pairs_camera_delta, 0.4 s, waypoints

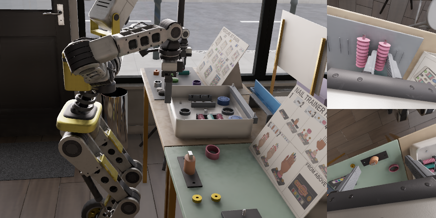R 14 -55 1264, -4 91 41, 0 -42 91, 110. L 104 -250 2275, -4 91 42, 99 -2 15, 25. Base. Camera 740, 4 -91 -42

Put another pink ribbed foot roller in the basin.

L: position x=+5 y=-31 z=-32 grip=-8 | base forward=+0 left=+0 turn_left=+0.0
